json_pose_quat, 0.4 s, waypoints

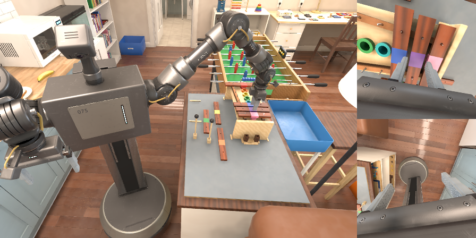R 358 -145 381, 0 0 -100, 0 -100 0, 110. L 90 771 191, 0 0 -100, 92 -38 -1, 41. Base. Camera 764 92 866, -70 24 -67, 33 95 0
{"right": {"position": [0.358, -0.145, 0.381], "rotation": [0.000, -1.000, 0.000, -0.001], "gripper": 0.110}, "left": {"position": [0.090, 0.771, 0.191], "rotation": [0.002, -0.832, -0.555, 0.001], "gripper": 0.041}, "base": [0.000, 0.000, 0.000]}

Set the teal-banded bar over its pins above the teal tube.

{"right": {"position": [0.358, -0.146, 0.381]}, "left": {"position": [0.090, 0.770, 0.230], "rotation": [0.002, -0.831, -0.556, 0.001]}}
